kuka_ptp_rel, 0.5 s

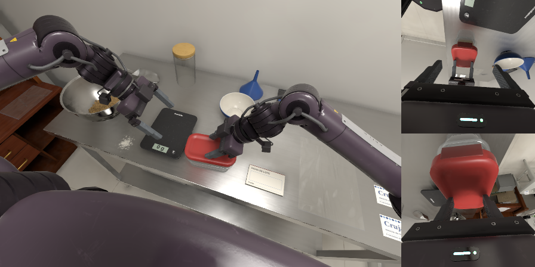R joints 61 26 -69 106 -70 -7 61, 393 86 1019, -7 58 -81, -99 -13 0, 62. L joints 114 90 -110 124 -65 29 50, 386 237 1102, 9 -62 -78, 99 14 0, 110. Torso joints 813. Camera 117 24 1512, 52 19 -83, 34 -94 0

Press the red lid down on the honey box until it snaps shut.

R: PTP_REL {A1 1.54, A2 -0.13, A3 1.33, A4 1.33, A5 -2.07, A6 1.03, A7 2.60}
R: GRIP(101.8)
L: PTP_REL {A1 0.10, A2 0.26, A3 0.12, A4 0.45, A5 -0.09, A6 -0.11, A7 0.18}
